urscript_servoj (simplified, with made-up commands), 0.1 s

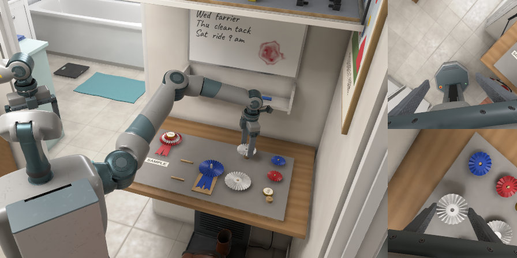R joints 116 48 89 78 69 76 -11, 155 -876 70, 0 0 -100, -93 37 0, 87. L joints 118 7 -68 108 -55 103 -69, 358 -55 329, 0 0 -100, 0 -100 0, 128. Torso joints 612. Base. Camera -825 42 1118, 68 -44 -58, -52 -85 3
right: servoj([2.0275, 0.8368, 1.5597, 1.3550, 1.1976, 1.3197, -0.2001])
right: rq_move(82)
left: servoj([2.0537, 0.1217, -1.1874, 1.8902, -0.9630, 1.7918, -1.2082])
left: rq_move(0)
set_torso([0.612])
set_base([0.000, 0.000, 0.0000])

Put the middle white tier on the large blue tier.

right: servoj([2.0182, 0.7605, 1.5328, 1.4970, 1.2228, 1.3271, -0.0696])
right: rq_move(89)
set_base([0.000, 0.000, 0.0001])
